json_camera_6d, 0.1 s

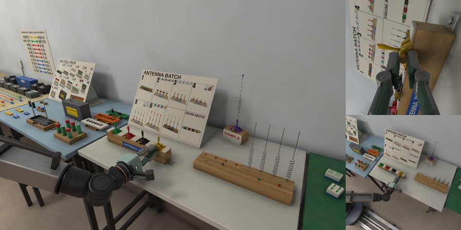R -75 128 733, 56 -35 75, 18 94 31, 10. Base. Camera 476, -2 -91 -41
{"arm": {"position": [-0.075, 0.128, 0.733], "rotation": [0.810, 0.038, -0.585, 0.177, 0.936, 0.305], "gripper": 0.010}, "base": [0.000, 0.000, 0.000]}

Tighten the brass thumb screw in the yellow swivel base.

{"arm": {"position": [-0.075, 0.129, 0.733], "rotation": [0.816, 0.038, -0.576, 0.171, 0.937, 0.304], "gripper": 0.024}, "base": [0.000, 0.000, 0.000]}
